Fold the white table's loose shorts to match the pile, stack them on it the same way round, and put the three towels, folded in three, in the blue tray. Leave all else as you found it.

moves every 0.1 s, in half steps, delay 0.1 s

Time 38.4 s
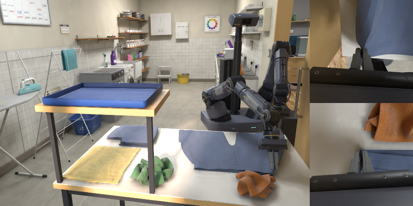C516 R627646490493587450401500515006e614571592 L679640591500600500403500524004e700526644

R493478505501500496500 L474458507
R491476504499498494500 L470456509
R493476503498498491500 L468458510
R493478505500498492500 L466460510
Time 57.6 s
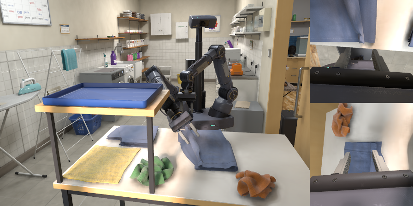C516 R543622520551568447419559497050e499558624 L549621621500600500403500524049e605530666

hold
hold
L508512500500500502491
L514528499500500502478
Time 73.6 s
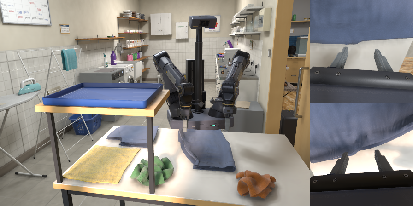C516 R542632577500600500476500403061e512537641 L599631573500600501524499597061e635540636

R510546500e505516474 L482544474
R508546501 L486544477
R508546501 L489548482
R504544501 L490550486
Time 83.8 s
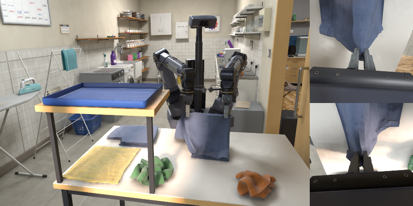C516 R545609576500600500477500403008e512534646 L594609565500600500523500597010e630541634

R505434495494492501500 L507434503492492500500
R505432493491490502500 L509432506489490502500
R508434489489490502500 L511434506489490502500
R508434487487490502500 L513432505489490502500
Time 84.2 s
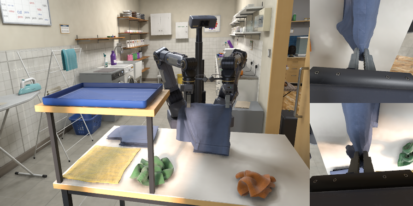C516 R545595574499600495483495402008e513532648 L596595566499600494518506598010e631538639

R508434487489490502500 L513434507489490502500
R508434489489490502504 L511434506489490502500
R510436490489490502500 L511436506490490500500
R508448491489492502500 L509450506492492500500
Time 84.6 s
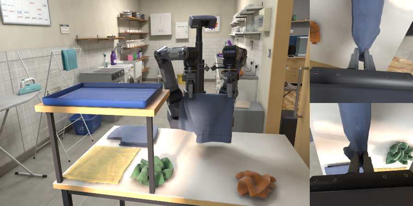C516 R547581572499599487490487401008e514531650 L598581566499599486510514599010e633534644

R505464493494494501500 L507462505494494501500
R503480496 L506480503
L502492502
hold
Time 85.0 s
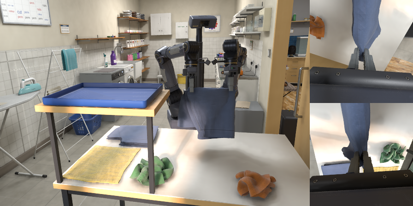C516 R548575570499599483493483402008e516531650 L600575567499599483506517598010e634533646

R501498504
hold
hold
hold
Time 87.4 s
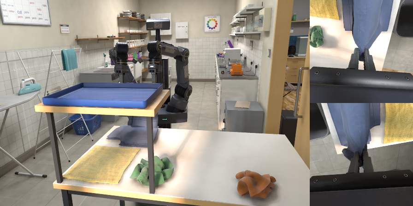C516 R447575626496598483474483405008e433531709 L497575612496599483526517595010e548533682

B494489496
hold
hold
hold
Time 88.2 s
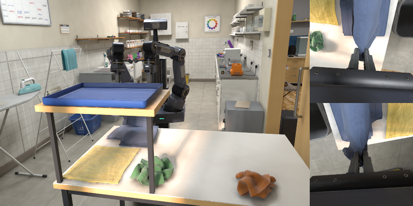C516 R442575629496598483473483405008e427531714 L492575615495599484527517595010e542533686

hold
hold
hold
hold
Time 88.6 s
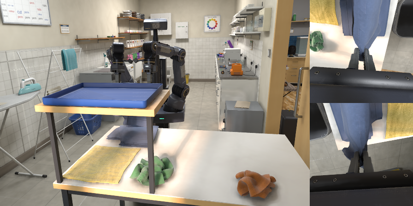C516 R442575629496598483473483405008e427531714 L492575615495599484527517595010e542533686

hold
hold
hold
hold
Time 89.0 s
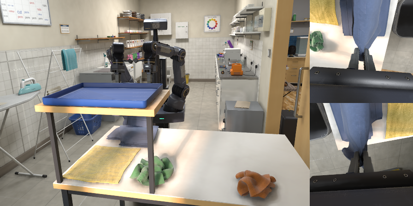C516 R442575629496598483473483405008e427531714 L492575615495599484527517595010e542533686

hold
hold
hold
hold
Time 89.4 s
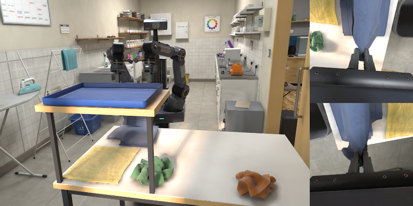C516 R442575629496598483473483405008e427531714 L492575615495599484527517595010e542533686

hold
hold
hold
hold
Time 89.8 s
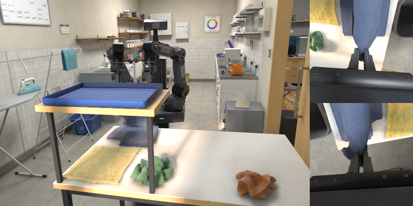C516 R442575629496598483473483405008e427531714 L492575615495599484527517595010e542533686

hold
hold
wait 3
R499498494498500502500 L499498494498500502500
R497498483494498501500 L499500484494498501500
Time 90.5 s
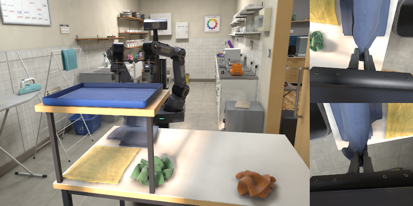C516 R442575629496598483473483405008e427531714 L492575615495599484527517595010e542533686

R496500469489498502500 L497500471489498502500
R494500456487498504500 L496500458485496503500
R492500446485496505500 L494500448483496505500
R491500439483496505500 L493500442481496505500
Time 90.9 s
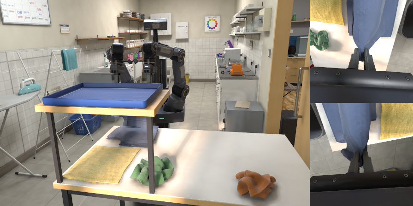C516 R441575623494597477475477406008e427532711 L491575609494597477525524594010e541534684

R491500439481496505500 L493500442481494505500
R491498437479496504500 L493498440479494504500
R490498437481496505500 L491500439479496504500
R490500437481496505500 L491500441478496506500
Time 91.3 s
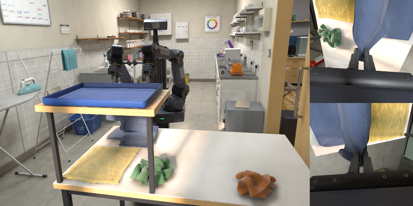C516 R440576609492593465478464409008e428534706 L489576596493593463521537590010e538536681

R490500437481496505500 L493500440478494506500
R491498439481496505500 L495500442481494505500
R491502439480496506500 L494512446481496505500
R492508444480496506500 L494524454481496505497
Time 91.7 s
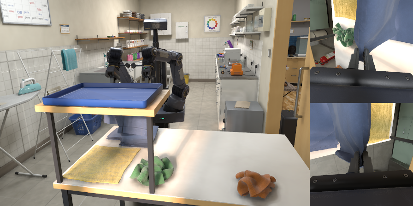C516 R437576595491588453482452414008e429538699 L487576583491586450516551585010e535540677

R494524454481496505500 L496538469483498503500
R496538469483498503500 L499546486485500503500
R499550486486498501500 L500550498485500503500
R502554498487500502500 L503552507487500502500
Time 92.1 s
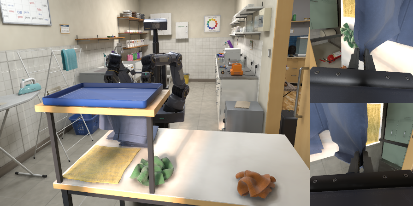C516 R436582585489581442486441421008e429540696 L486584575490579440513561578010e535540677

R502556509487500504500 L502552513489500502500
R504556513487500504500 L503552517489500502500
R504550521487500502500 L506546523489500502500
R505550527489500502500 L508544532489500502500
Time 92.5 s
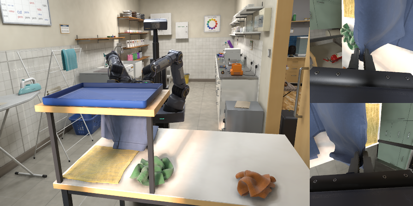C516 R436594585488575434487433427008e428538700 L487596577489574433512568573010e536537680

R507538538491500502500 L510532543492500500500
R510530547494500501500 L511524551496500501500
R512522555494500501500 L510518555496500501500
R512518557494500501500 L510518553496500501500
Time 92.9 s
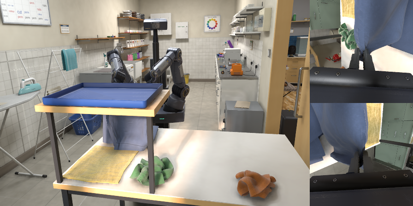C516 R437603592488570430488428431008e429534706 L488604585488570429512572569008e536533688

R512518557496500501500 L510520553496500501497
R512520557496500501500 L510520553496500501504
R510524555496500501500 L511522551494500499500
R510526553496500501500 L511526551496500499504
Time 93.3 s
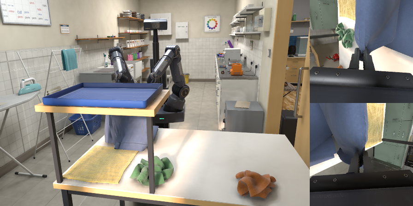C516 R439608604487567427489426434008e431530714 L490608596487567427511574566007e534529697

R509526549 L510526547496498499500
R508522542498500500500 L507522538
R506518532498500500500 L505516529498500500500
R504512521498500502500 L506510522
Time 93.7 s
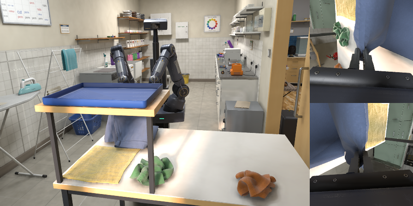C516 R441613614487565425489424436008e434527719 L491613605487565425511576564007e525528707

L504504511
R501498504498500500500
R502498502 L502500502
R502498502
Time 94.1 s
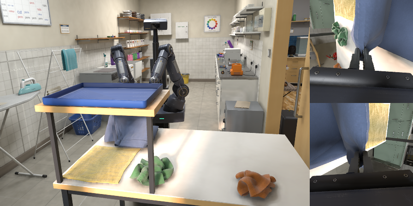C516 R441615617487564425489424436008e434527719 L492615608487565425511576564007e523528709

hold
hold
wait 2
R504506511 L502506511
R506514520 L506514520
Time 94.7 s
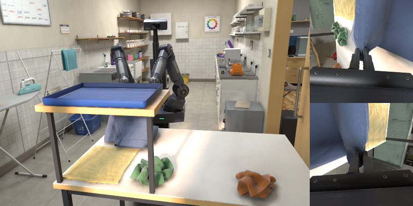C516 R441615617487564425489423437008e433527719 L492615608487565425511576564007e522528710

R507522528 L509524528
R510528532 L510528532
R512530535 L512530535
R511530537 L513532537
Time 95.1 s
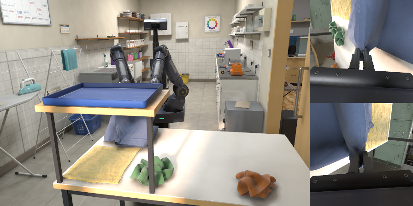C516 R443620622487564424489423437008e433527719 L493620613487565425511576564007e513531716

R511530537 L512532535
R510532534 L510532532
R510534532 L510534534
R510532532 L510534534
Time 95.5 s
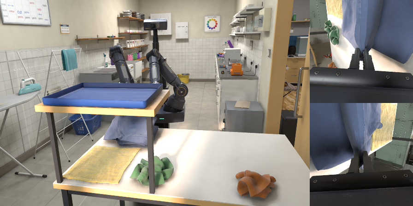C516 R445627629487564424489423437008e431528718 L495627620487564425511576564007e499540725

R510534534 L510534534
R508534534 L510534532
R508534532 L508536532
R507534530 L509536530
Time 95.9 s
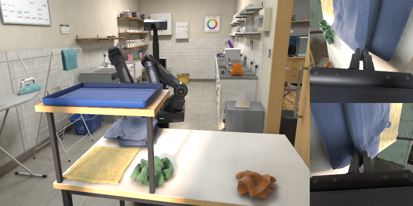C516 R446634636487564424489423437008e430530714 L496634627487564425511577563007e489549732

R505530525 L507530526
R504524521 L506522522
R504512513 L502512513
hold
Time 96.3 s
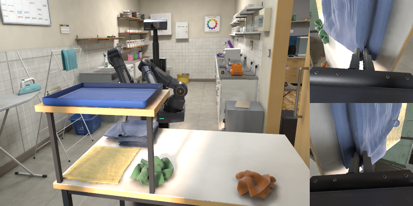C516 R447641641487564424489423437008e429533708 L498641632487564425511577563007e483558736

hold
hold
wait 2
R504498501
hold
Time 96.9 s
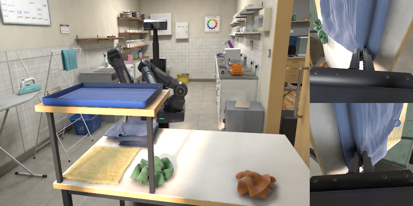C516 R447641641487564424489423437008e429533707 L497642633487565425511576564007e482558737

hold
hold
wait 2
R502508502 L504504503
R502516502500500500510 L504508501500500502510
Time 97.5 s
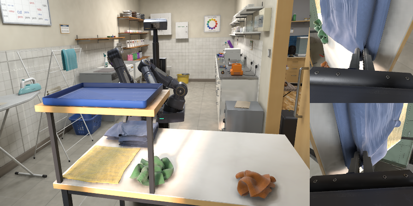C516 R447642641487564424489423437008e429533707 L497642633487564425511576564007e482558737

R502510500500500500508 L502506498500500500508
R500500498500500500516 L500500498500500500517
R500494498 L500494500
R500494498 L502494498
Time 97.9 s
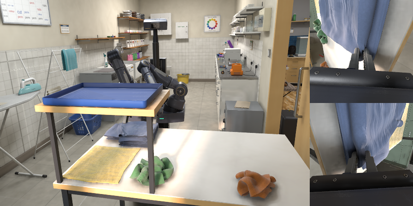C516 R447643641487564425489424437018e429535705 L497643632487564425511576564015e481560736

Le515474485
Le527458475
Le534454472
Le532458471
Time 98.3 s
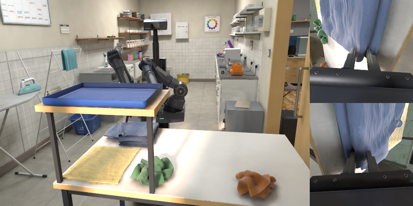C516 R447643641487564425489424437024e429534705 L498642632487564425511577563024e485555733

Le530462473
Le530466473
Le529470475
R502498500500500500508 L502498502500500500508e529472475
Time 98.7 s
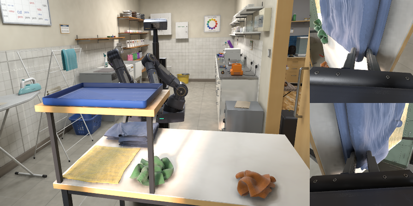C516 R447643641487564425489424437024e429534705 L498642632487564425511576564024e491547727

R502496500 L500496500e520480481
R500494498 L500494498e510490492
R501490504 L501492504e507494505
R504488513 L503488515e511490516
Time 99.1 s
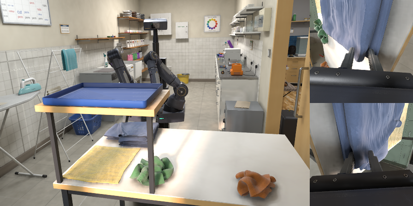C516 R447642640487564425489424437032e429534706 L497641631487564425511576564032e495543724

R506484520 L504484521
R506484520 L506482520
R505484519 L505484517
R505484519 L505484517
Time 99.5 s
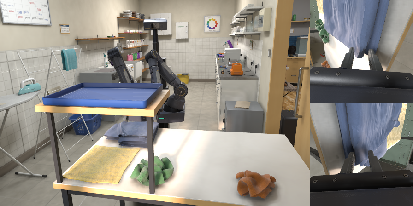C516 R448640644487564425489424436032e429532710 L498638635487564425511577563032e498540728

R504484521 L505484519
R505484519 L505484519
R502482513502502500500 L504484513502500500500
R500480508506502499500 L500482508506500499500
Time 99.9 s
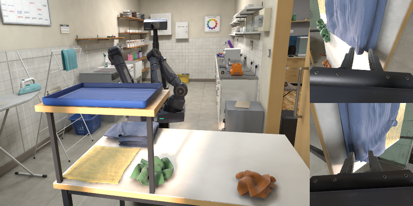C516 R448636648487565425489424436032e429530716 L499635639487565425511576564032e501538733

R499472506513500498500 L499474504511500498500
R499464508516500499500 L499466506515502497500
R499456506517502497500 L499458506519502495500
R499458504517502495500 L500460502519502495500
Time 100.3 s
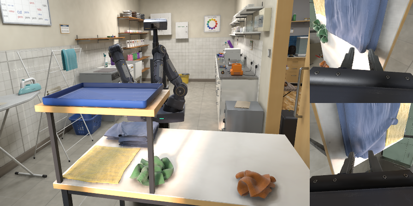C516 R448630649487572431488430430032e429526727 L498629640487572431513570570032e512532733

R496458499519502495500 L497460495519500497500
R495458493521500498500 L496462491519500497500
R494462487521500498500 L495464483519502495500
R492470480519500495500 L495468475519502495500
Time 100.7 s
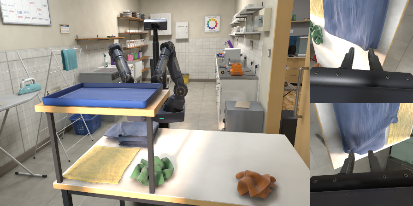C516 R447621647488580442485441421032e427525737 L497621638489581442515559580032e527525729

R487476471519500495500 L494474468519500495500
R486482467521500496500 L495480464519500497500
R486488465521502496500 L493488460519500497500
R489492463519502495500 L494490458519502497500
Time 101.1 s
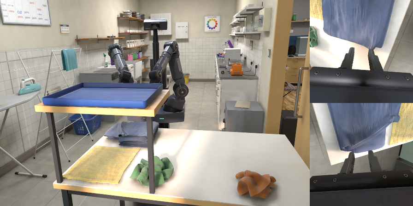C516 R444616641491589454483454413032e427526733 L496616631491589454517546587032e533524718

R487494461519500495500 L494492458519502495500
R487492463519500495503 L493492460517500495500
R487492463519500495500 L493494460517500495500e473522448
R489492463519500497500 L494494458519500497500e472526446
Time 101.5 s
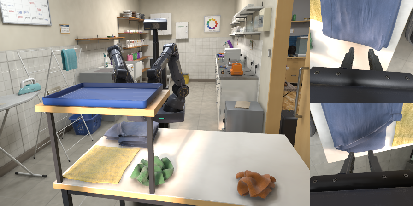C516 R441615632494595468481467407032e427528722 L494615622494594467518533593032e531527706

R487494461519500497500 L494492458519502497500
R487492461517500497500 L496492458519502495503
R487492463517502495500 L495492460519500495500
R486492465517502495500 L495492460517500497500
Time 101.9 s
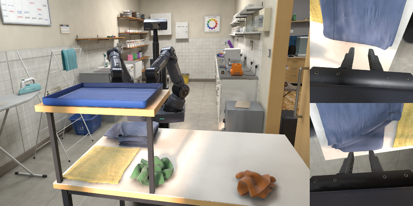C516 R438613624496598481481481404035e428532710 L493613612497598482520519596032e526532694

R489494471515500497500 L496494469513500498500
R494494480510500500500 L496494479511500498500
R498496491 L500496490
R500496498502500500500
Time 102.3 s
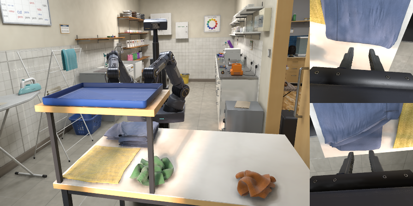C516 R436613618498600491480491402035e429537700 L492612606498600491520509598035e522540684

L502498502500500500500
hold
hold
hold
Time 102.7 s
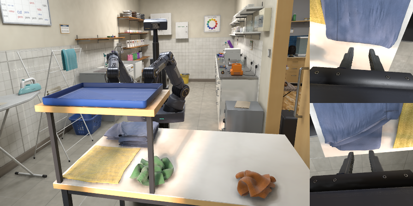C516 R436612618498600492480492402035e429538699 L492612606498600492520509598035e522540683

B506496497
B517487492
B529477487
B537470483
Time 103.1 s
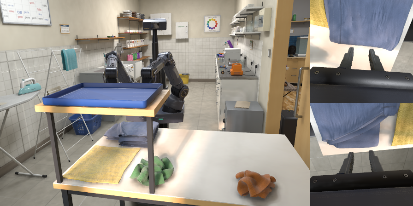C516 R431612615498600492478491403035e426538697 L487612602498600491522509597035e519540680

B539469481
B535472483
B526479488
B514489493
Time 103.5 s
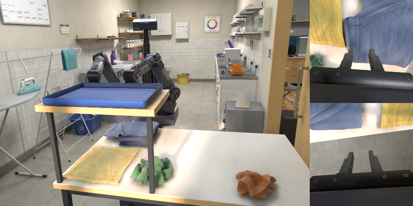C516 R407613605498600492473492404035e408538688 L463613590498600492527508596035e500540666

hold
R507496503
hold
hold
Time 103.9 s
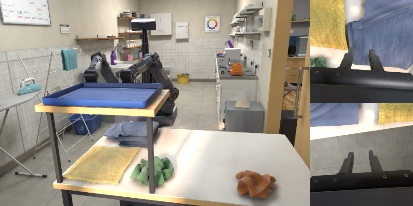C516 R406612605497600492473491404035e404538687 L461612589498600491527509596035e496540664

hold
hold
hold
R505504493 L505506493
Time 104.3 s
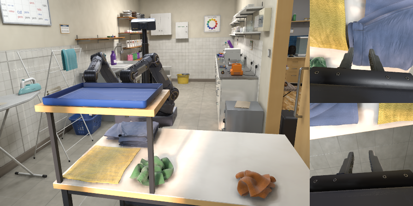C516 R405613605498600492473492404035e404538686 L460612589498600492527509596035e496540663

R508512479502500500500 L508514481502500500500
R511522465502498498500 L512522468504498499500
R514528456502498498500 L516526460
R515530452504498499500 L517530454502498498500
